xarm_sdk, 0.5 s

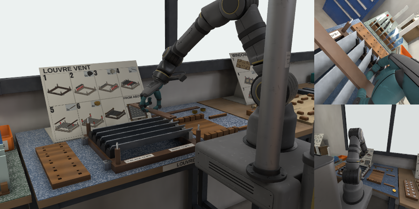R 420 197 119, -1 -1 -100, 0 100 -1, 12, tips 15 22 90, 16 55 92, 5 37 53. Base. Camera -467 687 421, 83 -49 -26, -51 -86 -1
arm.set_servo_cartesian([419.6, 196.9, 118.6, -179.7, -0.3, -179.9])
arm.set_gripper_position(123)
arm.move_thumb(14.6, 22.1, 90.3)
arm.move_index(15.5, 55.2, 92.1)
arm.move_middle(5.2, 37.5, 53.0)
base.move(0.0, 0.0, 0.0)

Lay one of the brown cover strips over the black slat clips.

arm.set_servo_cartesian([417.5, 358.6, 117.9, -180.0, -0.1, -180.0])
arm.set_gripper_position(0)
arm.move_thumb(15.0, 29.6, 87.1)
arm.move_index(16.8, 44.5, 87.2)
base.move(0.0, -0.1, 0.0)
